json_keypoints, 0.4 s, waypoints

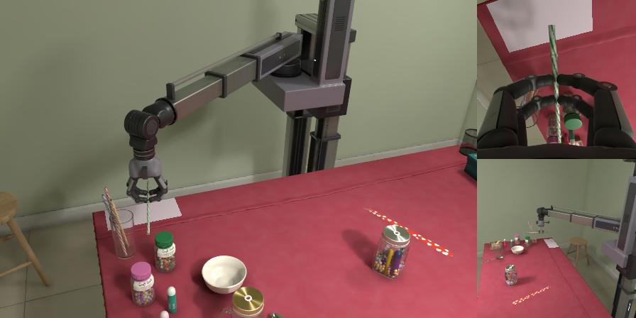R 763 582 886, 0 0 -100, -98 21 0, 2, tips 18 -10 129, 18 8 130, -18 8 130, -18 -9 130. Camera 901 1666 1648, -31 -81 -50, -94 35 3
{"arm": {"points": [762.5, 581.2, 1005.7, 773.5, 579.6, 885.7, 751.9, 584.1, 885.7], "thumb": [18.5, -10.2, 129.4], "index": [18.4, 7.9, 129.9], "middle": [-18.4, 8.5, 130.0], "ring": [-18.4, -8.8, 130.4]}}

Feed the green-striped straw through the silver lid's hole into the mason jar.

{"arm": {"points": [678.0, 599.2, 1006.2, 688.2, 597.2, 886.3, 668.7, 602.3, 886.2], "thumb": [18.5, -6.6, 127.0], "index": [18.4, 3.5, 127.7], "middle": [-18.4, 2.7, 127.1], "ring": [-18.4, -0.9, 125.6]}}
